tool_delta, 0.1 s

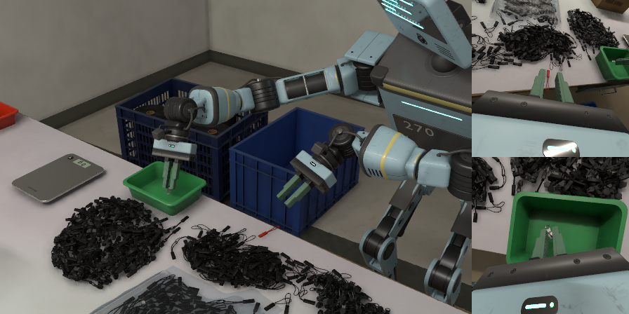R -192 817 1246, -16 86 -49, -95 0 31, 10. L 116 769 1103, -72 55 -42, -56 -11 82, 21. Camera 865, -1 51 86, 100 1 0

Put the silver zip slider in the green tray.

R490500517500500500497 L483503532507494507500
